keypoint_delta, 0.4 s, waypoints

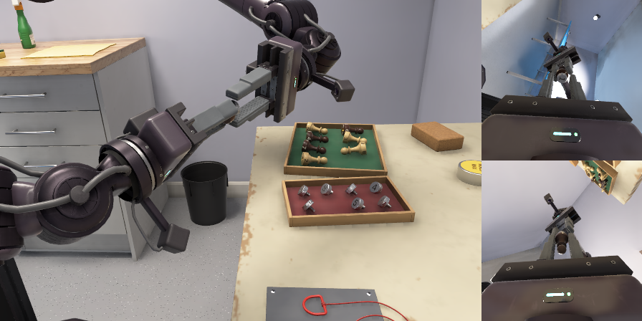R -34 157 463, 65 -12 75, -50 68 54, 26. L -13 152 491, -62 14 -77, 8 -97 -24, 31. Camera 350, -2 43 90, 100 5 0

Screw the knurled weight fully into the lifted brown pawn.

R499504501474504522527481474 L500500500531529481470472519
